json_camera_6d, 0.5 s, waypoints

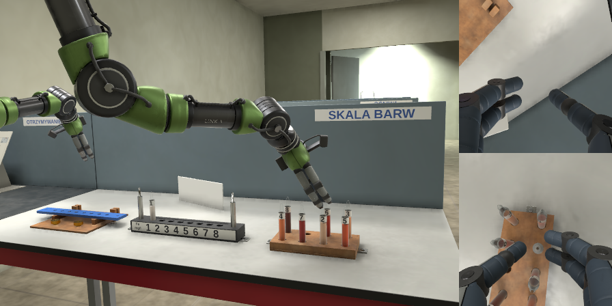R 216 104 958, 53 85 2, -18 13 -98, 20, tips 0 -19 146, 12 18 147, -12 18 147. L -503 1 1447, 25 85 47, -41 -35 85, 30, tips 0 24 145, 12 -23 147, -12 -23 147. Base. Camera 363, -4 -99 -12
{"right": {"position": [0.216, 0.104, 0.958], "rotation": [0.829, -0.514, -0.220, -0.178, 0.131, -0.975], "gripper": 0.020, "thumb": [0.000, -0.019, 0.146], "index": [0.012, 0.018, 0.147], "middle": [-0.012, 0.018, 0.147]}, "left": {"position": [-0.503, 0.001, 1.447], "rotation": [-0.878, 0.404, -0.255, -0.405, -0.346, 0.846], "gripper": 0.030, "thumb": [0.000, 0.024, 0.145], "index": [0.012, -0.023, 0.147], "middle": [-0.012, -0.023, 0.147]}, "base": [0.000, 0.000, 0.000]}

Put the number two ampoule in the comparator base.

{"right": {"position": [0.216, 0.107, 0.958], "rotation": [0.827, -0.517, -0.221, -0.178, 0.132, -0.975], "gripper": 0.021, "thumb": [0.000, -0.019, 0.145], "index": [0.012, 0.019, 0.146], "middle": [-0.012, 0.018, 0.147]}, "left": {"position": [-0.496, -0.009, 1.461], "rotation": [-0.965, 0.256, -0.047, -0.186, -0.552, 0.813], "gripper": 0.031, "thumb": [0.000, 0.024, 0.146], "index": [0.012, -0.023, 0.147], "middle": [-0.012, -0.023, 0.147]}, "base": [0.000, 0.000, 0.000]}
